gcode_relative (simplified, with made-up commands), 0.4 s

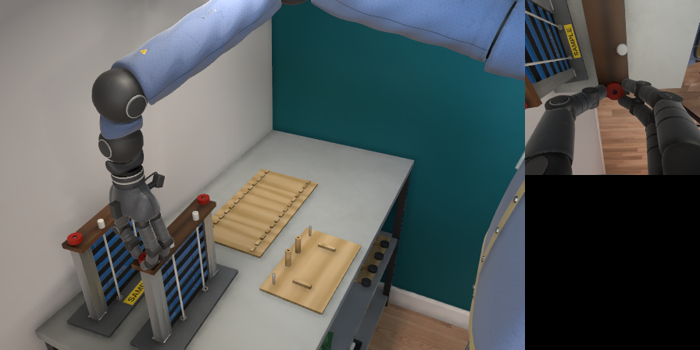R 793 111 274, 0 0 -100, -99 11 0, 20, tips 0 -21 177, 15 24 178, -15 21 177. Base. Camera 218 637 907, 41 -75 -52, -88 -47 -2

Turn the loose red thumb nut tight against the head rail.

G91 G1 X-0.5 Y-2.1 Z0.1 A-0.2 B0.0 C-38.7 S5.5
M100 (thumb) 0.0 1.1 -0.7
